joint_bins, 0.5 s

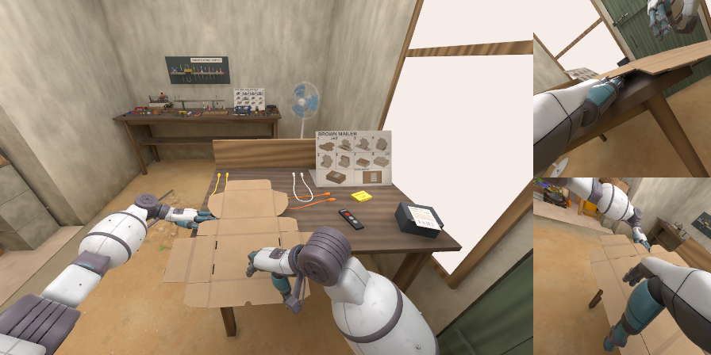R joints 46 24 -32 133 37 -92 5, 527 -8 870, 1 1 -100, 66 75 1, 119, tips 22 -14 152, 30 130 154, 6 130 154. L joints 71 33 -30 52 107 -83 -90, 819 283 763, 5 -43 -90, -10 89 -44, 35, tips 72 -128 92, 37 -177 119, 6 -189 126. Torso joints 436. Base. Head 0 31. Camera 226 0 1413, 85 0 -52, 0 -100 0

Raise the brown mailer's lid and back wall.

110 127 148 103 145 211 85 255 128 128 128 128 128 128 128 128 128 128 128 128 127 128 128 128 75 128 128 128 128 128 128 128 128 128 129 128 128 128 128 128
